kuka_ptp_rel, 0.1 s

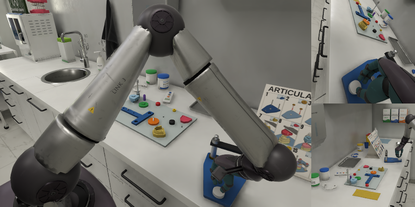R joints 17 48 -42 101 69 76 -145, 419 -230 56, 0 0 -100, 60 80 0, 14, tips 15 33 124, 24 62 125, 7 62 125, -10 40 66, -22 39 60. Torso joints 679. Base. Camera -3 -321 549, 68 56 -48, 63 -78 -1

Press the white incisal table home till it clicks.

PTP_REL {A1 -0.91, A2 -2.21, A3 -1.36, A4 -0.52, A5 -1.55, A6 1.43, A7 2.01}
GRIP(15.3)
